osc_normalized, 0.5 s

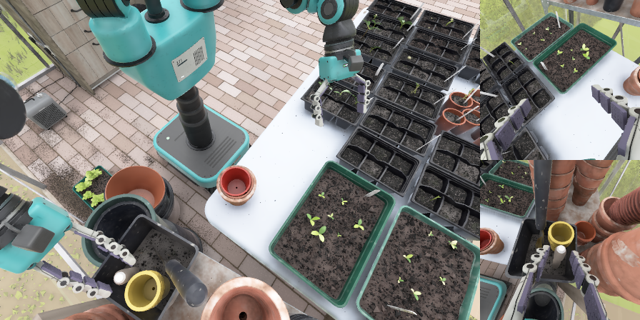R 551 -615 1068, 60 5 -80, 9 -100 0, 44. L 712 -28 1004, 50 -32 -80, -54 -84 0, 115. Camera 741 -488 1493, -30 36 -88, 79 61 -2

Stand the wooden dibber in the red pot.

[0.009, -0.001, -0.007, 0.002, 0.001, 0.014, 0.80, 0.000, 0.000, 0.000, 0.000, 0.000, 0.000, -0.98]
